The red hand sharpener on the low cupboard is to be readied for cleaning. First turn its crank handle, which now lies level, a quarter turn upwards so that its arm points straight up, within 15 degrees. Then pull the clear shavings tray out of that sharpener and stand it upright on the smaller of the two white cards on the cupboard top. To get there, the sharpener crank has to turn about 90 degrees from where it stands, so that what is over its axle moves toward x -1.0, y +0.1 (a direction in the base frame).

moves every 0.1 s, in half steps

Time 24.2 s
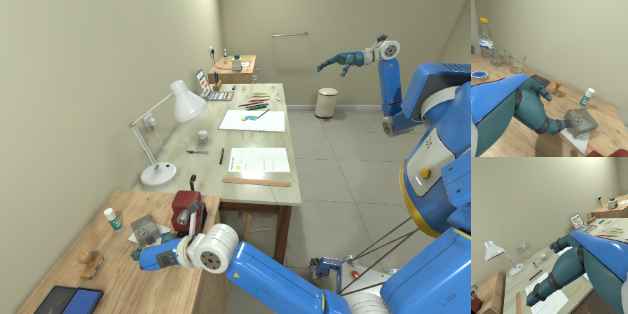C536 R596563487423542453446496584096t515488623i521606624m504606625e674620466 L437623331451555567581499559032t515486624i516421626m507456574e554623282

hold
hold
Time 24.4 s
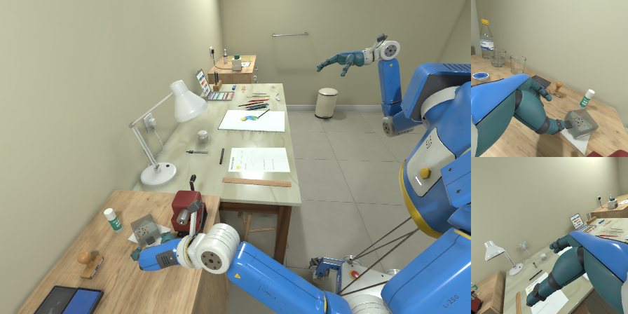C536 R595563487423542453446496584096t515488623i521606624m504606625e674620466 L438622331451555567581499559032t515486624i516421626m507456574e554623282

hold
hold
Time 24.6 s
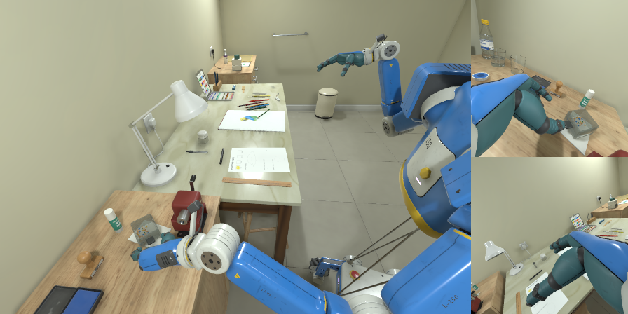C536 R595563487423542453446496584096t515488623i521606624m504606625e674620466 L437622331451555568581499559032t515486624i516421626m507456574e554623282

hold
L502496500
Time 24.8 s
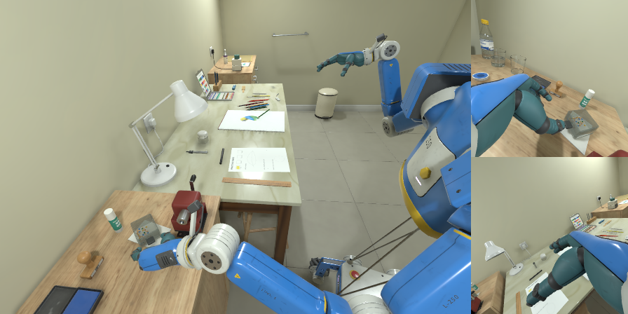C536 R595563487423542453446496584096t515488623i521606624m504606625e674620466 L437622331451555568581499559032t515486624i516421626m507456574e554623282

hold
hold
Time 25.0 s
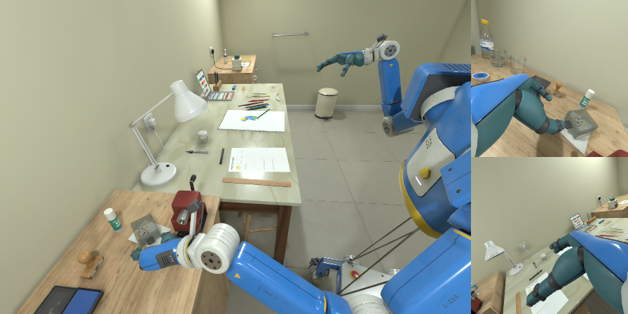C536 R595563487423542453446496584096t515488623i521606624m504606625e674620466 L438622331451555568581499559032t515486624i516421626m507456574e554623282

done
